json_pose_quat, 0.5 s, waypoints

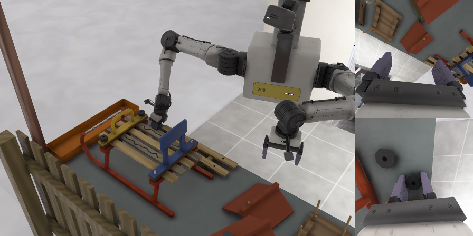R 91 -601 22, -7 -27 -96, -97 25 0, 32. L 599 63 436, 0 0 -100, 0 -100 0, 94. Base. Camera 1547 32 1298, -74 -26 -62, -32 95 -2
{"right": {"position": [0.091, -0.601, 0.022], "rotation": [0.111, 0.605, -0.783, 0.086], "gripper": 0.032}, "left": {"position": [0.599, 0.063, 0.436], "rotation": [0.000, 1.000, 0.000, 0.000], "gripper": 0.094}, "base": [0.000, 0.000, 0.000]}

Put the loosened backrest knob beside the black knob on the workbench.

{"right": {"position": [0.091, -0.601, 0.019], "rotation": [0.111, 0.606, -0.783, 0.086], "gripper": 0.047}}
